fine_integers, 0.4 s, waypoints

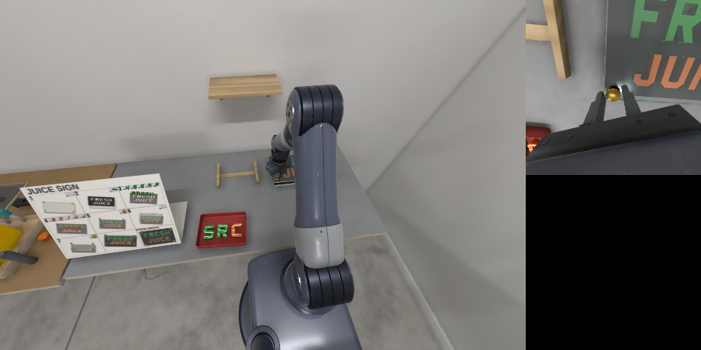R 522 -2 57, 0 0 -100, 36 -93 0, 32. Base. Head -8 52. Camera 16 143 749, 61 -9 -79, -14 -99 0
52248,-168,5706,30885,5709,-49,3155,0,0,0,-1390,9093

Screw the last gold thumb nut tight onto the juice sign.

52277,-200,5763,25473,18342,-77,3155,1,-4,1,-1378,9087
